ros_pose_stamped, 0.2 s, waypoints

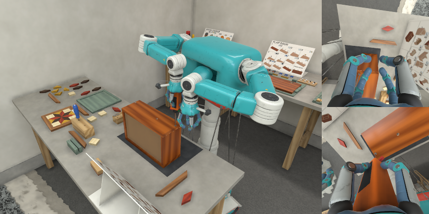R 349 87 382, -1 -1 -100, -89 -45 1, 35, tips 0 -23 122, 24 0 122, 0 25 123, -24 0 122. L 383 241 350, 1 0 -100, 46 89 1, 30, tips 0 22 123, 21 0 123, 0 -21 123, -21 0 123. Base. Camera 922 893 967, -44 -73 -52, -85 53 -2
right_pose: {position: {x: 0.3487, y: 0.0875, z: 0.3819}, orientation: {x: 0.852, y: -0.524, z: -0.001, w: 0.004}}
right_gripper: {position: 0.0348}
right_thumb: {thumb_x: 0.0000, thumb_y: -0.0233, thumb_z: 0.1217}
right_index: {index_x: 0.0240, index_y: 0.0000, index_z: 0.1222}
right_middle: {middle_x: 0.0000, middle_y: 0.0249, middle_z: 0.1226}
right_ring: {ring_x: -0.0242, ring_y: 0.0000, ring_z: 0.1223}
left_pose: {position: {x: 0.3831, y: 0.2413, z: 0.3502}, orientation: {x: 0.235, y: 0.972, z: 0.002, w: 0.004}}
left_gripper: {position: 0.0296}
left_thumb: {thumb_x: 0.0000, thumb_y: 0.0215, thumb_z: 0.1229}
left_index: {index_x: 0.0213, index_y: 0.0000, index_z: 0.1234}
left_middle: {middle_x: 0.0000, middle_y: -0.0214, middle_z: 0.1229}
left_ring: {ring_x: -0.0214, ring_y: 0.0000, ring_z: 0.1233}
base: {forward: 0.0000, left: 0.0000, turn_left: 0.000}

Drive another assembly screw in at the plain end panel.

right_pose: {position: {x: 0.3494, y: 0.0876, z: 0.3736}, orientation: {x: 0.839, y: -0.543, z: 0.000, w: 0.001}}
right_gripper: {position: 0.0199}
right_thumb: {thumb_x: 0.0000, thumb_y: 0.0093, thumb_z: 0.0985}
right_index: {index_x: -0.0201, index_y: -0.0010, index_z: 0.0842}
right_middle: {middle_x: 0.0000, middle_y: -0.0212, middle_z: 0.0837}
right_ring: {ring_x: 0.0208, ring_y: -0.0010, ring_z: 0.0834}
left_pose: {position: {x: 0.3838, y: 0.2421, z: 0.3495}, orientation: {x: 0.235, y: 0.972, z: 0.003, w: 0.003}}
left_gripper: {position: 0.0295}
left_thumb: {thumb_x: 0.0000, thumb_y: 0.0216, thumb_z: 0.1229}
left_index: {index_x: 0.0214, index_y: 0.0000, index_z: 0.1234}
left_middle: {middle_x: 0.0000, middle_y: -0.0211, middle_z: 0.1230}
left_ring: {ring_x: -0.0215, ring_y: 0.0000, ring_z: 0.1233}
base: {forward: -0.0002, left: 0.0000, turn_left: 0.001}
